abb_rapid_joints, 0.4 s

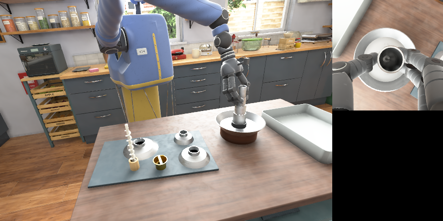R joints 116 7 -115 101 -64 -6 -92, 819 129 971, 45 2 -89, 10 -99 2, 29, tips 0 -27 176, 15 24 178, -15 26 178. Torso joints 626. Base. Camera 1309 -487 1275, -81 41 -42, 48 87 -8
MoveAbsJ [115.5,6.7,-114.8,101.1,-64.4,-6.3,-92.4], vmax, fine, tool0;
g_MoveTo 29.4;
Set_thumb [0.0,-27.2,175.8];
Set_index [15.2,23.7,177.6];
Set_middle [-15.2,25.7,177.7];
Set_torso [625.5];
Set_base [0.0,0.0,0.0];

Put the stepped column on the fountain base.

MoveAbsJ [114.9,6.7,-115.0,101.1,-64.1,-6.9,-92.4], vmax, fine, tool0;
g_MoveTo 14.5;
Set_thumb [0.0,5.4,161.0];
Set_index [15.2,-2.2,166.7];
Set_middle [-15.2,-1.2,167.6];
